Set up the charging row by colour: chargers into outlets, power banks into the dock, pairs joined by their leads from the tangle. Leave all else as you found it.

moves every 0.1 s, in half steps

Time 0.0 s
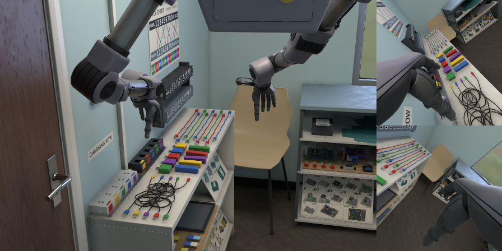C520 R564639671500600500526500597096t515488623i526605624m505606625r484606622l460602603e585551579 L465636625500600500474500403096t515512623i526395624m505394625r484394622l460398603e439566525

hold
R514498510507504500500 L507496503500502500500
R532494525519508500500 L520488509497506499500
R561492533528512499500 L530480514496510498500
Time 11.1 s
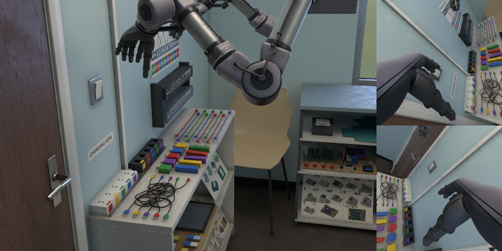C520 R497568702476597499424481438096t515488623i526605624m505606625r484606622l460602603e593569710 L462568573480597513535519408096t515512623i526395624m505394625r484394622l460398603e541570519

R500522500e498524501 L500522500e500524500
R500530500e498530501 L500530500e500530500
R500538500e500538500 L500538500e500538500
R500544500e502542499 L500544500e503542501
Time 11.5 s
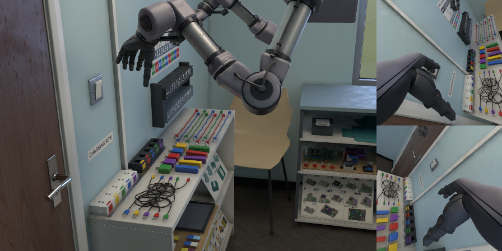C520 R497576702476597499424481438096t515488623i526605624m505606625r484606622l460602603e593576709 L462576573480597513535519408096t515512623i526395624m505394625r484394622l460398603e541576519

R500552500e502546496 L500552500e506546501
R500550500e502546496 L500552500e503546501
R500546500e502544499 L502546499e503544501
R500542500e500542500 L500540500e500542500
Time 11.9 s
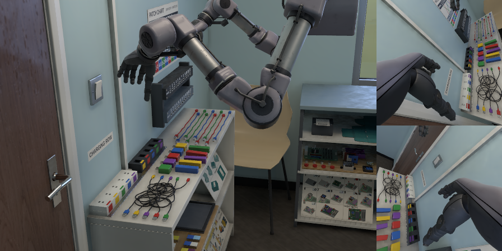C520 R497586702476597499424481438096t515488623i526605624m505606625r484606622l460602603e594585709 L462586573480597513535519408096t515512623i526395624m505394625r484394622l460398603e542585519

R500544500e500544500 L500542500e500544500
R500542500e500542500 L500542500e500542500
R500540500e498542501 L500542500e500542500
R500542500e500542500 L500542500e500542500
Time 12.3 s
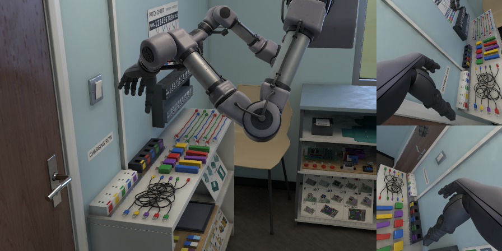C520 R497595702476597499424481438096t515488623i526605624m505606625r484606622l460602603e594594709 L462595573480597513535519408096t515512623i526395624m505394625r484394622l460398603e542594519

R500540500e498542501 L500540500e500542500
R500542500e500542500 L500542500e500542500
R500542500e500542500 L500542500e500542500
R500542500e500542500 L500542500e500542500
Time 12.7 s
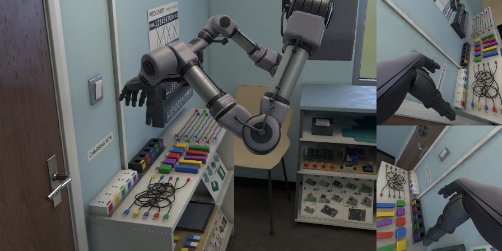C520 R497604702476597499424481438096t515488623i526605624m505606625r484606622l460602603e594603709 L462604573480597513535519408096t515512623i526395624m505394625r484394622l460398603e542603519

R500540500e500542500 L500540500e500542500
R500542500e500542500 L500544500e500542500
R500542500e500542500 L500544500e500542500
R500540500e500540500 L500540500e500540500
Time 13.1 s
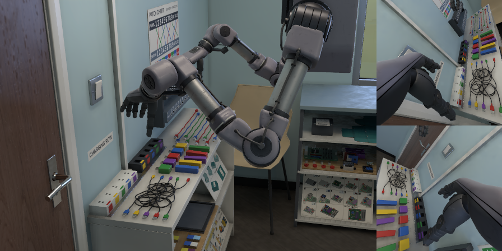C520 R497613702476597499424481438096t515488623i526605624m505606625r484606622l460602603e594612709 L462613573480597513535519408096t515512623i526395624m505394625r484394622l460398603e542612519

R500540500e500540500 L500538500e497540499
R500542500e500542500 L500540500e500542500
R500544500e500544500 L500544500e500544500
R500544500e500544500 L500544500e500544500
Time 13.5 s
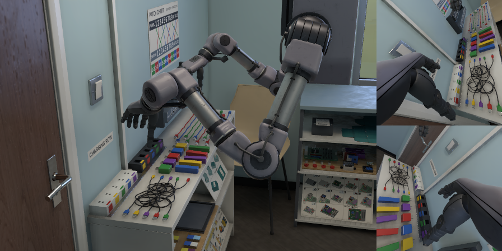C520 R497622702476597499424481438096t515488623i526605624m505606625r484606622l460602603e594621709 L462622573480597513535519408096t515512623i526395624m505394625r484394622l460398603e542621519

R500542500e500542500 L500542500e500542500
R500540500e500540500 L500540500e500540500
R500538500e498540501 L500538500e500540500
R500540500e500542500 L500542500e500542500
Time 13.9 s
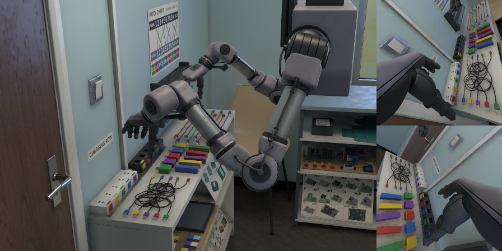C520 R497630702476597499424481438096t515488623i526605624m505606625r484606622l460602603e594630709 L463630573480597513535519408096t515512623i526395624m505394625r484394622l460398603e542630519

R500540500e500542500 L500540500e500542500
R500544500e500542500 L500544500e500544500
R500542500e500542500 L500542500e500542500
R500540500e498542501 L500540500e499542498
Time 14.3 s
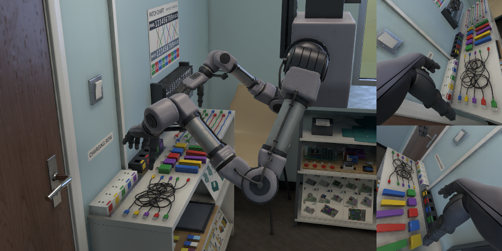C520 R497638702476597499424481438096t515488623i526605624m505606625r484606622l460602603e594638709 L462639573480597513535519408096t515512623i526395624m505394625r484394622l460398603e542639519

R500532500e496538505 L500532500e494538499
R500524500e496532505 L500524500e493532497
R500516500e498520504 L500516500e496520498
hold
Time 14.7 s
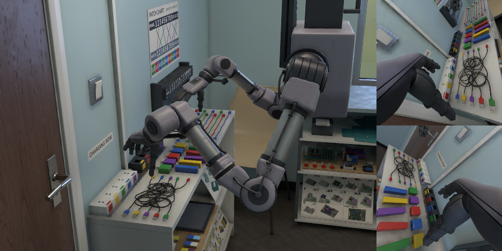C520 R497644702476597499424481438096t515488623i526605624m505606625r484606622l460602603e593645710 L463644573480597513535519408096t515512623i526395624m505394625r484394622l460398603e541645519

hold
hold
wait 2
Lt507489501i500502500m500513500r501511500l502509505
Lt506474502m500526500r502522503l503513506
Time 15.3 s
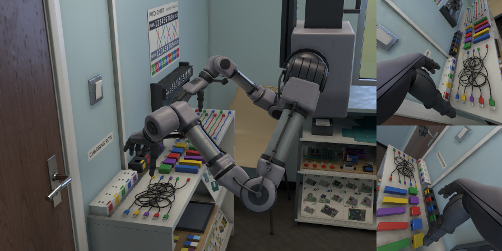C520 R497644702476597499424481438096t515488623i526605624m505606625r484606622l460602603e593645710 L463644573480597513535519408096t517509624i526395625m505397625r484397622l461400604e541645519

Lt504460501i500503501m500522502r502526502l505521507
Lt501466500i499507501m500524497r502525499l505521505
Lm500524493r502525496l505522503
Li500504500m500523492r502524493l505522500
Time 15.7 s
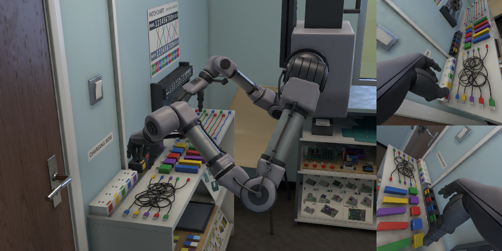C520 R497644702476597499424481438096t515488623i526605624m505606625r484606622l460602603e593645710 L463644573480597513535519408033t521468625i525404626m505435621r488434621l467430612e541645519

Li500502500m500521489r502522491l505522498
Li500502500m500519487r502521489l504521495
Lm500518486r501519487l504520493
Lm500515484r501517485l503514493
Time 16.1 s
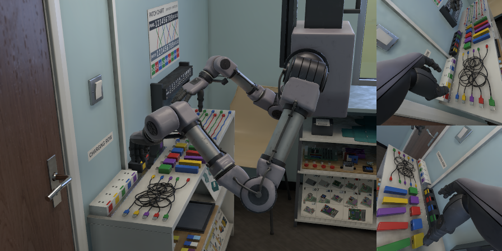C520 R497644702476597499424481438096t515488623i526605624m505606625r484606622l460602603e593645710 L463644573480597513535519408020t521466625i525406626m505457607r490459609l472455607e541645519

Lm500513483r501515483l502510494
Lm500508486r501510485l501506495
Li500499500m500501491r500500493l499496499
Lm500500492r500501491l500503496
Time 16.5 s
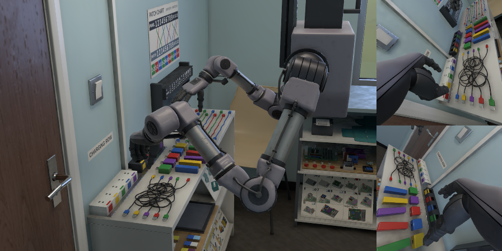C520 R497644702476597499424481438096t515488623i526605624m505606625r484606622l460602603e593645710 L463644573480597513535519408014t521466625i525405626m505469588r490472590l474462601e541645519

Lm500499492r500501491l501506493
Lm500498492r500501490l502508492
Lm500497493r500499492l501505493
Lr500498493l500503494
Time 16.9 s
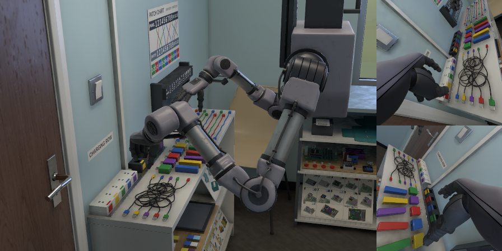C520 R497644702476597499424481438096t515488623i526605624m505606625r484606622l460602603e593645710 L463644573480597513535519408016t521466625i525405626m505467578r490473579l475471592e541645519

Lm500499498r500498493l500502494
Lr500497493l500501494
Lr500497494l500501494
Lr500497496l500501494
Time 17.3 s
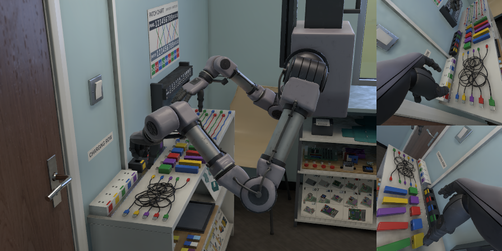C520 R497644702476597499424481438096t515488623i526605624m505606625r484606622l460602603e593645710 L463644573480597513535519408016t521466625i525405626m505466576r490469569l476473583e541645519

Ll500501494
Lr500499499l500500494
Ll500500494
R501502497 L497502499l500499494
R501508483494504499500 L486514492498496508500l500499494
R502514466488510496500 L474530485493492516500l500498494
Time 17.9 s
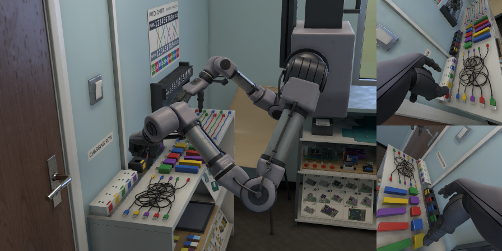C520 R497645701476597498423480439096t515488623i526605624m505606625r484606622l460602603e593646708 L461645573478597512535520409016t521466625i525405626m505466576r489467567l475473572e542646519

R507520451482514495500 L466544476491488522500l499498494
R507524444481516496500 L460550471488486526500l499498495
R508526441479516497500 L460554466485486528500l499497495
R508524438478518495500 L460556466485486528500l499497495
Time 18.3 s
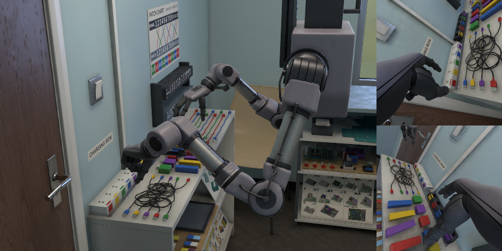C520 R499649691479597489417476450096t515488623i526605624m505606625r484606622l460602603e594653695 L454653568463593503540519410016t521466625i525405626m505466576r489467567l475470565e548650523

R508522441478518495500 L460556466485486528500
R507520444480516494500 L463552467484488527500
R506518454482514495500 L471544473484490524500
R505512466486510497500 L480536479486492518500
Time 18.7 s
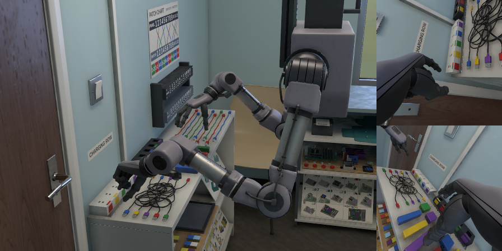C520 R500653677480595475410472466096t515488623i526605624m505606625r484606622l460602603e595659678 L444665559445583488545517412016t521466625i525405626m505466576r489467567l474468561e554654528

R503508482493506497500 L489522490
R501502494 L496506498498498504500
R499500498500500500500
L500500500
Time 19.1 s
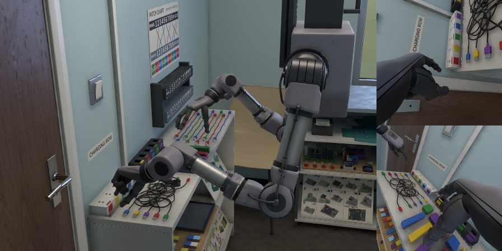C520 R501654674481594473409473469096t515488623i526605624m505606625r484606622l460602603e595660674 L443668558442580484546516412016t521466625i525405626m505466576r489467567l474468561e556655529

hold
B497499494
B492498484
B486497471
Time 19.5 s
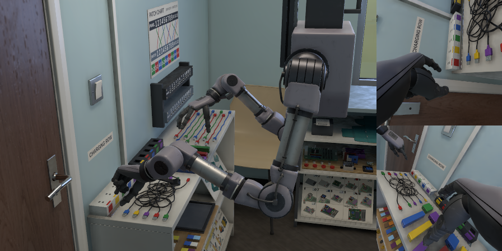C520 R503654676480594473408472471096t515488623i526605624m505606625r484606622l460602603e598660674 L443667561441579485544516412016t521466625i525405626m505466576r489467567l474468561e556655530

L506502501500500500500 B480496459
B474495448
B469494439
B466493432
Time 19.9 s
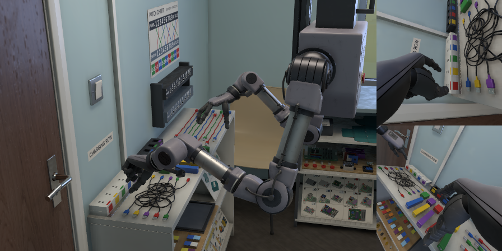C520 R525654689476594476405472484096t515488623i526605624m505606625r484606622l460602603e619660673 L449667583440579494531516406016t521466625i525405626m505466576r489467567l474468561e556655537

B464493427
B462493422
B461493421
B460493420
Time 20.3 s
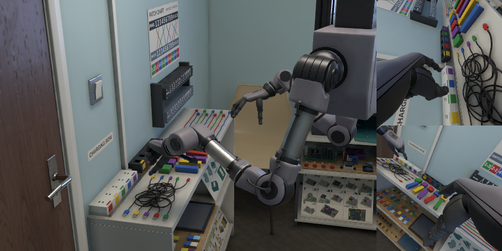C520 R562654702472594482404472506096t515488623i526605624m505606625r484606622l460602603e649660666 L464668615440579507510516402016t521466625i525405626m505466576r489467567l474468561e558655546

B460493422
B463493425
B466494431
B471495441
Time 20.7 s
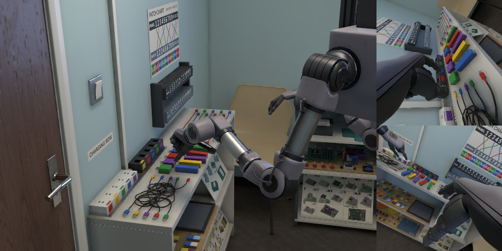C520 R600654706469594489408472527096t515488623i526605624m505606625r484606622l460602603e677660652 L486668643443580520488516402016t521466625i525405626m505466576r489467567l474468561e562655555

B475495449
B480496459
L498500501 B486497471
B492498483
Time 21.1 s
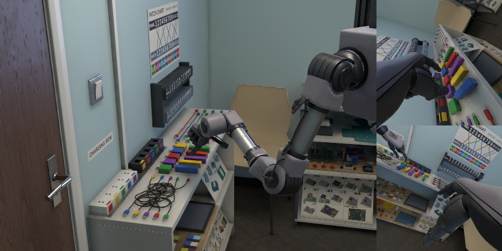C520 R622654704467594493412472538096t515488623i526605624m505606625r484606622l460602603e692660641 L501668656446580527476516404016t521466625i525405626m505466576r489467567l474468561e565655560

hold
hold
hold
hold
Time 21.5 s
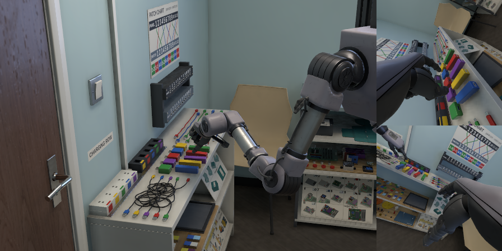C520 R623654704467594493412472539096t515488623i526605624m505606625r484606622l460602603e692660640 L501668657446579528475516405016t521466625i525405626m505466576r489467567l474468561e565655560

hold
hold
hold
R485504507497504502500 L481514512498498508500
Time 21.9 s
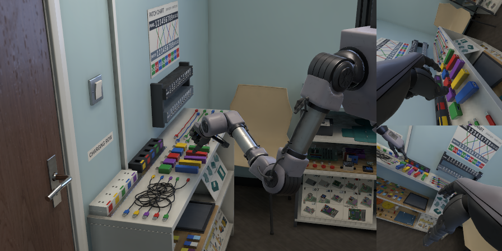C520 R623654704467594493412472539096t515488623i526605624m505606625r484606622l460602603e692660640 L501668657446579528475516405016t521466625i525405626m505466576r489467567l474468561e565655560

R470506512490508504500 L460528527497496518500
R457506515489508505500 L446542541494496525500
R453506515489508505500 L446548546493498526500
R457506510490508504500 L452548537494500520500
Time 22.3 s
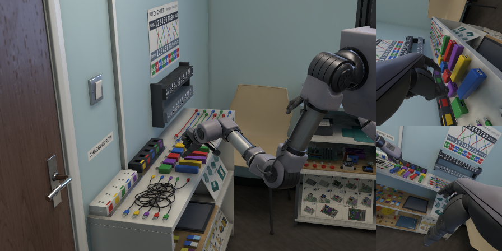C520 R615656707464593488415473546096t515488623i526605624m505606625r484606622l460602603e682659640 L491675664434571524475508404016t521466625i525405626m505466576r489467567l474468561e567656571

R464504506490506504500 L460540523
R478502502 L475524509499500506500
hold
hold
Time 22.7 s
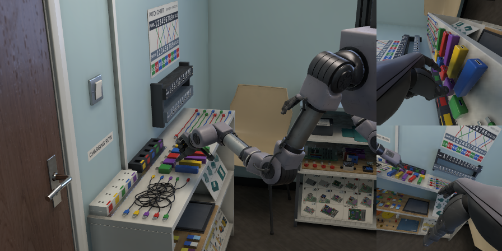C520 R610656707462591485417474549096t515488623i526605624m505606625r484606622l460602603e676658639 L485681667430568523474506404016t521466625i525405626m505466576r489467567l474468561e566654576

L502502499
L497502502
L487514506500496500500
L478524509499494498500
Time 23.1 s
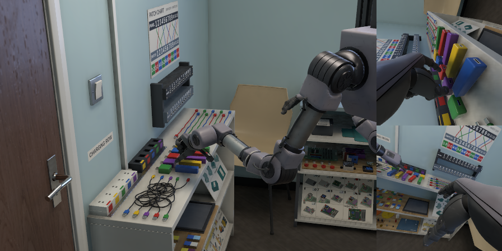C520 R610656707462591485417474549096t515488623i526605624m505606625r484606622l460602603e676658639 L484682668430568522475506403016t521466625i525405626m505466576r489467567l474468561e566654577

L473530510499494498500
L473526510
L478520507
L485514502
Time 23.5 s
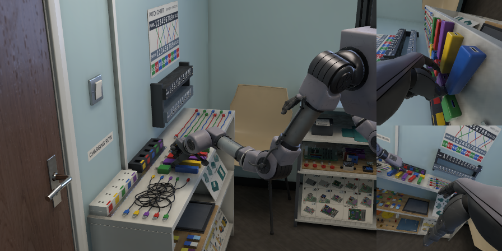C520 R610656707462591485417474549096t515488623i526605624m505606625r484606622l460602603e676658639 L479688670430569520478505403016t521466625i525405626m505466576r489467567l474468561e563652581

hold
L498502501
hold
hold
Lt501486496i499513500
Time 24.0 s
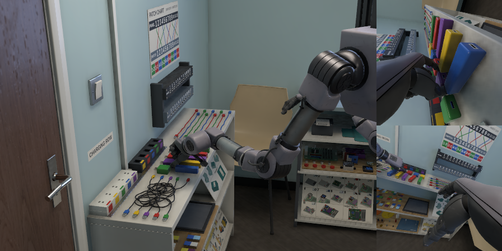C520 R610656707462591485417474549096t515488623i526605624m505606625r484606622l460602603e676658639 L478688670430569520478505403015t521465625i525405626m505466576r489467567l474468561e563652582

Li498516500
Lt501488496i499516499
Lt502481493i498523499
Lt502478492i498525498
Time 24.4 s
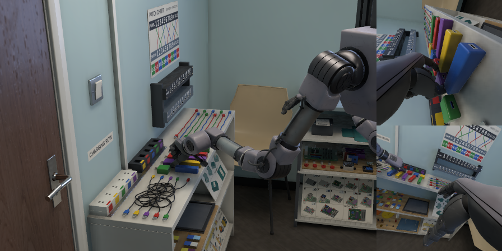C520 R610656707462591485417474549096t515488623i526605624m505606625r484606622l460602603e676658639 L478688670430569520478505403009t521462624i524411626m505466576r489467567l474468561e563652582

Lt501477492i498525498
Lt501478491
hold
Lt504478491
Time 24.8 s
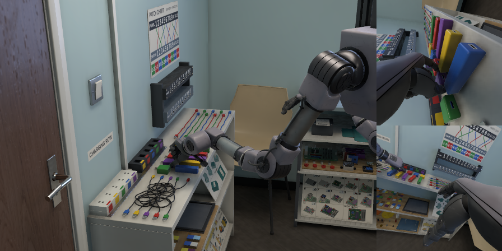C520 R610656707462591485417474549096t515488623i526605624m505606625r484606622l460602603e676658639 L478689670430569520478505403009t519462625i524411626m505466576r489467567l474468561e563652582

hold
hold
L496478498502500499500
L494458494504496495500
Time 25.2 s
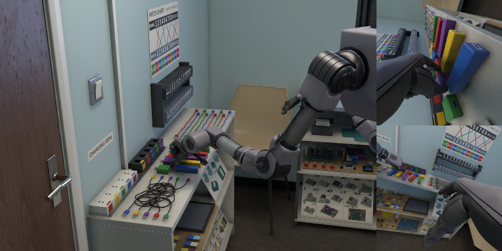C520 R610656707462591485417474549096t515488623i526605624m505606625r484606622l460602603e676658639 L478686670431569520478506403009t521462625i524411626m505466576r489467567l474468561e562652581

L485452488506490487500
L479460482511484479500
L475464478513478473500
L474470474517476470500
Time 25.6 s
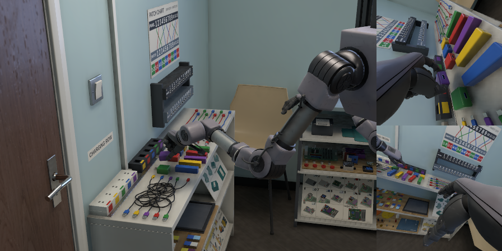C520 R610656707462591485417474549096t515488623i526605624m505606625r484606622l460602603e676658639 L474678665440578518493517402009t521462625i524411626m505466576r489467567l474468561e557650578

L474472474517478470500
L475476475515478472500
L476474477515476472500
L477474479517476470500
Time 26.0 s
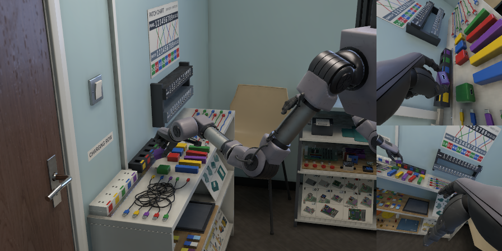C520 R610656707462591485417474549096t515488623i526605624m505606625r484606622l460602603e676658639 L469673660455587519514528405009t521462625i524411626m505466576r489467567l474468561e551647573

L478476476517478470500
L478478476515478472500
L479480478515478472500
L478482481515478472500
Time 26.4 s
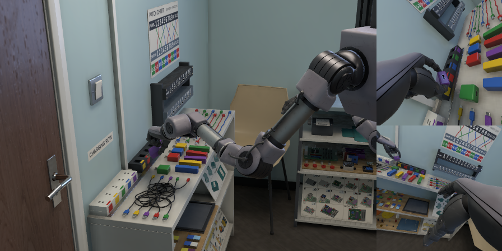C520 R610656707462591485417474549096t515488623i526605624m505606625r484606622l460602603e676658639 L466669656469592522532533411009t521462625i524411626m505466576r489467567l474468561e546644568

L478484481517478470500
L480486479515478472500
L479490478515478472500
L479492478516476469500
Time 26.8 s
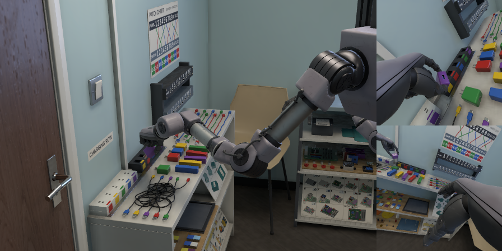C520 R610656707462591485417474549096t515488623i526605624m505606625r484606622l460602603e676658639 L462666652486594531556533424009t521462625i524411626m505466576r489467567l474468561e541641564

L479496478515478472500
L479496478515478472500
L481498477515478472500
L478500476516476469500
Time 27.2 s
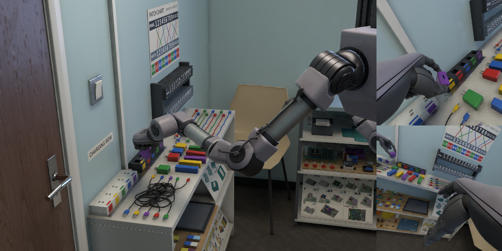C520 R610656707462591485417474549096t515488623i526605624m505606625r484606622l460602603e676658639 L458665647501591540574527438009t521462625i524411626m505466576r489467567l474468561e538637560

L478502476515476472500
L476502477515478472500
L475504475515478472500
L472502475515476472500
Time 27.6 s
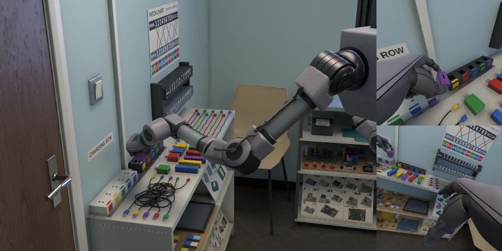C520 R610656707462591485417474549096t515488623i526605624m505606625r484606622l460602603e676658639 L453666643512585552588515454009t521462625i524411626m505466576r489467567l474468561e535634557

L470502474515476474500
L467504474515476474500
L463506476514476477500
L458510479512478478500
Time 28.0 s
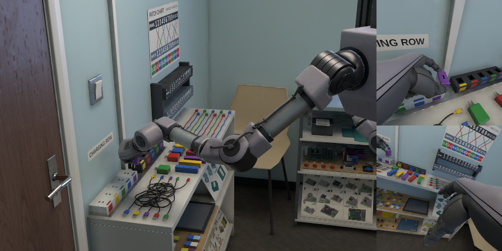C520 R610656707462591485417474549096t515488623i526605624m505606625r484606622l460602603e676658639 L446666638517576563596502472009t521462625i524411626m505466576r489467567l474468561e532631556

L460518492509486485500
L464524503505494492500
L481518507
hold
